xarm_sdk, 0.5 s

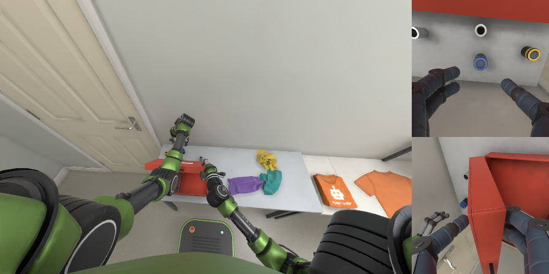R 424 49 192, 50 35 -79, -84 -1 -54, 28, tips 0 -23 146, 12 22 147, -12 22 146. L 620 228 142, 0 -1 -100, -1 100 -1, 54, tips 0 36 145, 12 -35 147, -12 -35 147. Base. Camera 107 6 941, 59 5 -81, 8 -100 0
right.set_servo_cartesian([424.0, 48.8, 192.2, -145.4, 16.7, -77.8])
right.set_gripper_position(191)
right.move_thumb(0.0, -23.4, 145.5)
right.move_index(11.5, 22.2, 146.7)
right.move_middle(-11.5, 22.0, 146.5)
left.set_servo_cartesian([620.0, 228.3, 142.2, -179.3, -0.3, -179.6])
left.set_gripper_position(367)
left.move_thumb(0.0, 36.3, 145.2)
left.move_index(11.5, -35.2, 146.5)
left.move_middle(-11.5, -35.2, 146.5)
base.move(0.0, 0.0, 0.0)

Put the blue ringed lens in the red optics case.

right.set_servo_cartesian([423.8, 48.8, 192.3, -145.4, 16.8, -77.8])
right.move_thumb(0.0, -23.5, 145.5)
right.move_index(11.5, 22.1, 146.7)
right.move_middle(-11.5, 21.0, 146.0)
left.set_servo_cartesian([623.6, 226.5, 73.2, -179.3, -0.2, -179.7])
left.set_gripper_position(372)
left.move_thumb(0.0, 36.5, 145.5)
left.move_index(11.5, -35.1, 146.5)
left.move_middle(-11.5, -35.1, 146.5)
